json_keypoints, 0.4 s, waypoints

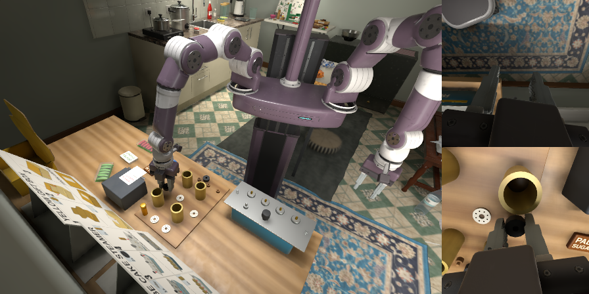R 417 -387 57, 0 -1 -100, -1 -100 1, 28. L 310 309 173, 0 0 -100, 50 87 0, 45. Base. Camera 928 -77 746, -75 -16 -64, -26 96 6
{"right": {"points": [416.5, -385.9, 177.0, 417.4, -363.1, 56.7, 416.9, -411.1, 57.2]}, "left": {"points": [310.5, 308.9, 292.9, 326.4, 337.5, 172.9, 294.0, 280.9, 172.8]}, "base": [0.0, 0.0, 0.000]}

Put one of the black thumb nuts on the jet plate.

{"right": {"points": [430.1, -286.8, 230.9, 430.4, -267.7, 110.8, 430.0, -306.8, 111.0]}, "left": {"points": [310.2, 310.0, 292.7, 326.2, 338.5, 172.7, 293.8, 281.9, 172.7]}, "base": [-0.1, 0.0, 0.000]}
